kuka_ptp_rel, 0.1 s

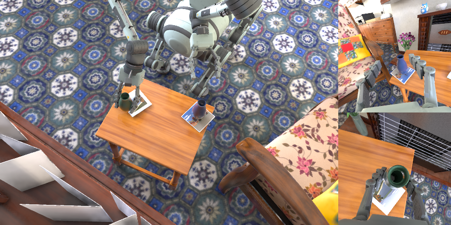R joints 77 15 -94 75 52 -60 59, 719 22 524, 52 12 -84, 21 -98 -1, 52. L joints 105 7 -147 131 48 -115 -7, 480 225 626, 75 61 -25, 63 -78 0, 81. Torso joints 119. Camera 1122 404 1565, -41 -19 -89, -55 83 7

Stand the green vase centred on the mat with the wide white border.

R: PTP_REL {A1 -0.48, A2 1.03, A3 -0.23, A4 3.45, A5 -1.64, A6 -1.26, A7 2.46}
R: GRIP(43.2)
